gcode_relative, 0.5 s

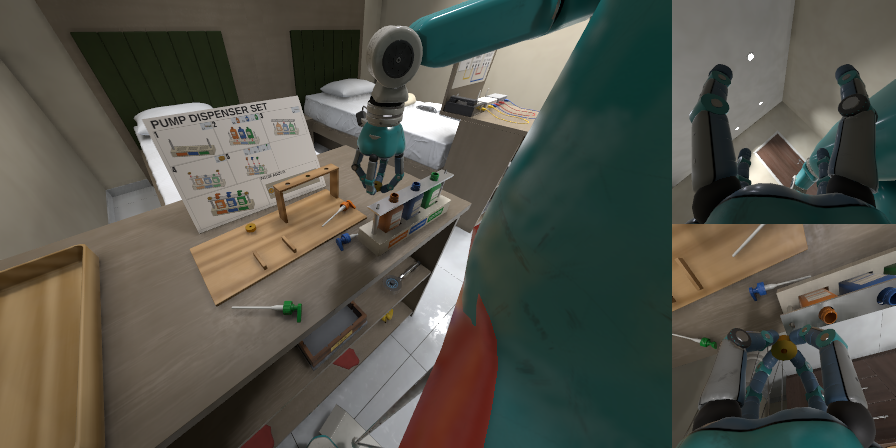R 311 -429 965, 0 -1 -100, -98 -21 0, 21, tips 0 -17 122, 17 0 121, 0 17 122, -17 0 121. L 228 105 1492, -71 -41 57, -59 79 -17, 126, tips 0 73 123, 73 0 123, 0 -73 123, -73 0 123. Base. Head -52 41. Camera 127 -66 1211, 47 -59 -66, -78 -62 0

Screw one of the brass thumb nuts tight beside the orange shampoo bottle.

T1 G91 G1 X-3.3 Y-8.2 Z-7.0 A0.1 B-0.3 C3.4 S5.8
